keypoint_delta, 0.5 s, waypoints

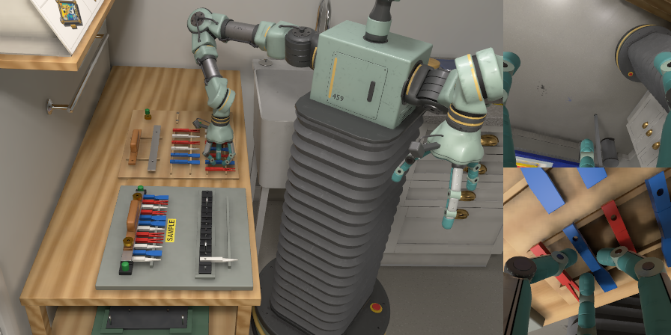R -44 984 1451, 0 100 0, 82 0 57, 25, tips 0 -21 146, 18 10 147, -18 10 147. L 390 558 755, 0 100 0, -81 0 59, 142, tips 0 82 147, 71 -41 147, -71 -41 147. Base. Camera 1818, 4 57 82, 100 -7 0

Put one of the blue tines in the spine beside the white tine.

R500504500506500505495500497t500504500i495497499m504498500 L500500500501500501501500501 B500500500
